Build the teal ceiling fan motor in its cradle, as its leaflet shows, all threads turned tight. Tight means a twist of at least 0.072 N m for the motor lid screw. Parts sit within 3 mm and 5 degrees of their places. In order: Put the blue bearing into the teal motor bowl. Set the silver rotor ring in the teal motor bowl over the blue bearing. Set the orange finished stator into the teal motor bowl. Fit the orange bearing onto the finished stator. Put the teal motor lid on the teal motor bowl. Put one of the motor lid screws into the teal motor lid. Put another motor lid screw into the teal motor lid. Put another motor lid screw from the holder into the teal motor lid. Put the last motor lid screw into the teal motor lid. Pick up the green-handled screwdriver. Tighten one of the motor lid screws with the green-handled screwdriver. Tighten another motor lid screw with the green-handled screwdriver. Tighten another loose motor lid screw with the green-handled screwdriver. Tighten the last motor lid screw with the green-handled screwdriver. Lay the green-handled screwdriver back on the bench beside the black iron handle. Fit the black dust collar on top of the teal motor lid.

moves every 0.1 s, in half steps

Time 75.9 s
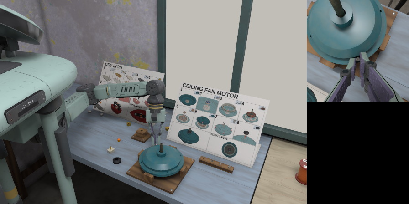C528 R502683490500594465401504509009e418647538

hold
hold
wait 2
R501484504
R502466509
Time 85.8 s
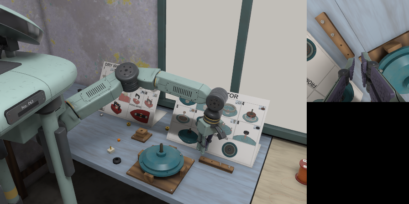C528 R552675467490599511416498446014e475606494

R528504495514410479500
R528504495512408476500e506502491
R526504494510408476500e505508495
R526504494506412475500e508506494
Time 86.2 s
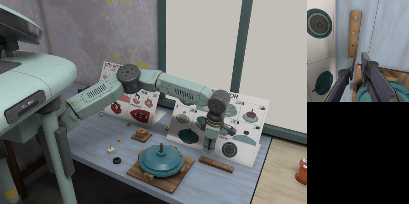C528 R558676466497599515467513407014e476607492

R526504494505412474500
R528502495505410474500
R529504493503410474500
R527504492501412473500
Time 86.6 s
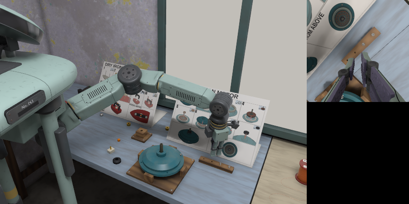C528 R564677464505598518531516406014e478607489

R526504494499410471500e506506493
R526504494499414471500e508510494
R524518496496420474500
R519532497495434478500
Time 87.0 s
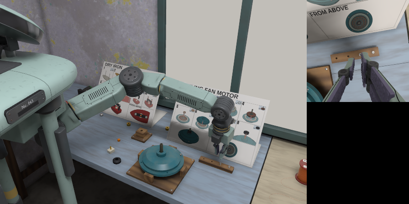C528 R569679463511597521579504439014e479608487

R511538499497462487500
R505534497500484494500
R502520499
R500508500
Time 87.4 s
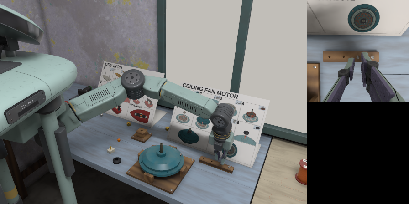C528 R570685463513597522586500449014e481611486

R500500500
hold
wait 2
R500514500
R500528500
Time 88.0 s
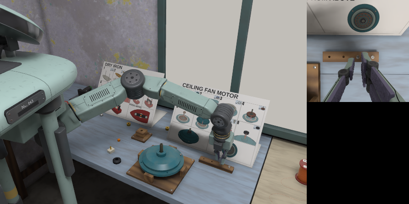C528 R570686463513597522586500449014e481611486

R500534500
R502528500
R500522500
R500516502
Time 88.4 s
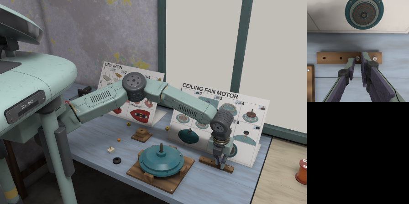C528 R570692463513597522586500449014e482614486

R500508502
hold
R500502500500500500486
hold
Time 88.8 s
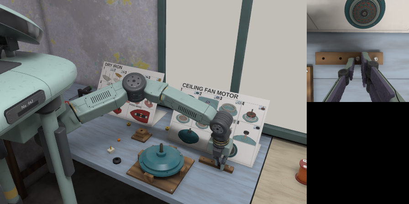C528 R570693463513597522586500449013e482614487

hold
hold
hold
hold
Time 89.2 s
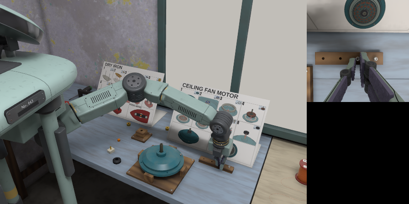C528 R570693463513597522586500449008e482614487

hold
hold
R500484500
R500468500
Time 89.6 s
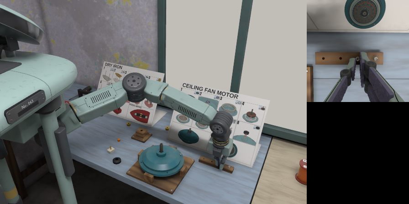C528 R570692463513597522586500449008e481614487

R496448499
R485440494500496500500
R455450480502490500500e480466515
R426470465503484503500e478484529
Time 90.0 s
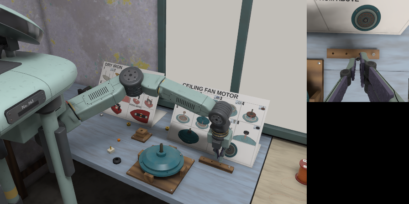C528 R566681461513597523587500451008e479608488

R409484460503480503500e478498538
R405486459503478503500e483506535
R406486457506478501500e483498525
R406488457506478501500e489500518
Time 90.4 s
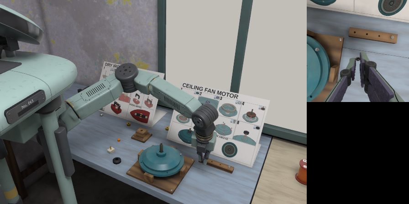C528 R547678453509596527593501464008e474607495

R406488457505478503500e490500514
R403488459505478503500e492496508
R404486457506478501500
R408488458506478501500
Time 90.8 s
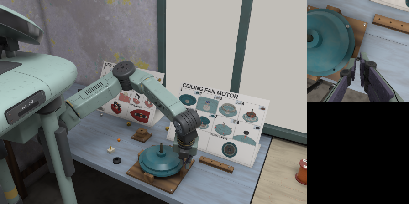C528 R528675445505595532598503479008e472605497

R417496462504480501500
R434506469504484501500
R459518481
R482524491501496502500
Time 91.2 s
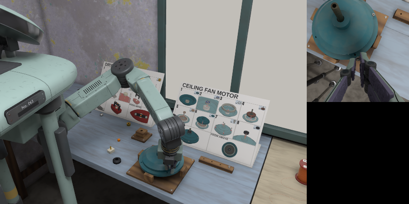C528 R514676438501593536599503489008e472602495

R495518497
hold
R500502500
hold
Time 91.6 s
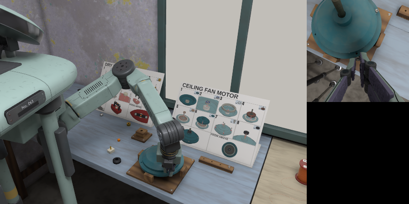C528 R513678438500593536599504490008e472603495

hold
hold
R500508506
R498516514
R496520515
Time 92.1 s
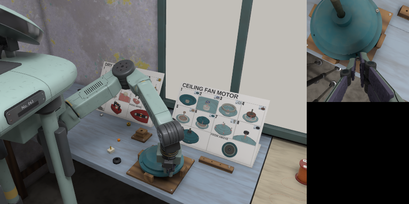C528 R513680439500593536599504490008e472604496

R497518512
R498516508
R499512504
R500506500
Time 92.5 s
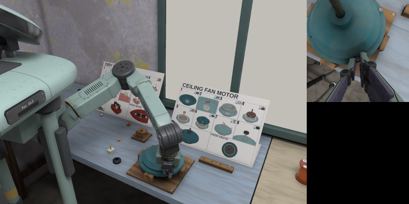C528 R513683441500593536599504490008e472605497

hold
hold
hold
R500500500500500500510
R500500500500500500506
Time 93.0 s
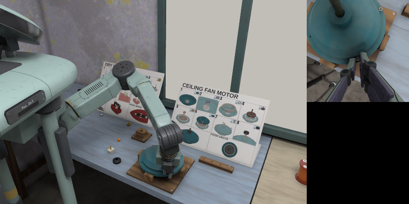C528 R513683441500593536599504490008e472606497

hold
hold
hold
hold
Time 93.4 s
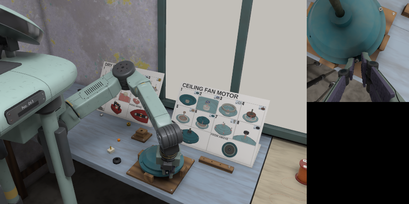C528 R513683441500593536599504490014e472606497

R499496498503498497500
R500492494508498494500
R498494491515496489500
R498502493522494487500
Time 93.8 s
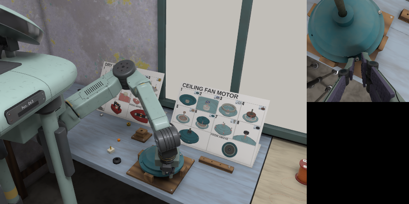C528 R513682440504591542600499492014e473604494

R497506495524492486500
R497508495522494487500
R499506498515496489500
R498508500508498494500
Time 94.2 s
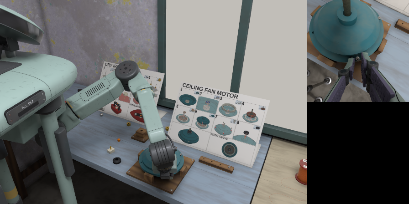C528 R512684439510584554600491496014e477602486

R499508504
R501508504
R501504504500500500500
hold
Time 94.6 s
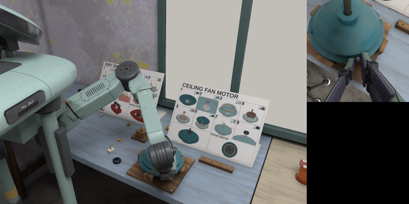C528 R512685440510583555599491496014e477602486

hold
hold
hold
R500502502500500500486
